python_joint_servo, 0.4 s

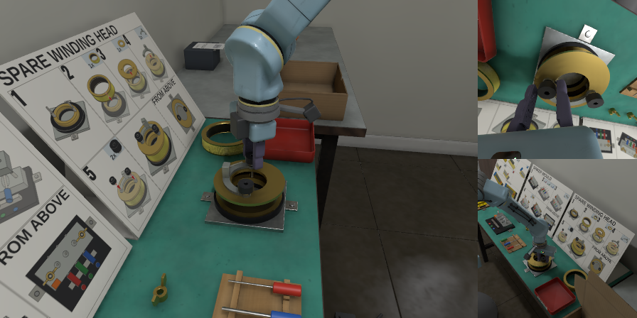R joints 63 39 27 108 -38 46 -65, 414 -339 855, 0 1 -100, -53 85 1, 31. Torso joints 472. Camera 370 122 1171, 13 -82 -56, -99 -16 -1
arm.servo_j([1.098, 0.682, 0.463, 1.885, -0.661, 0.798, -1.133])
arm.gripper.move(0.031)
torso.move(0.472)

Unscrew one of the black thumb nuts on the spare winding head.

arm.servo_j([0.914, 0.663, 0.239, 1.849, -0.437, 0.777, -0.394])
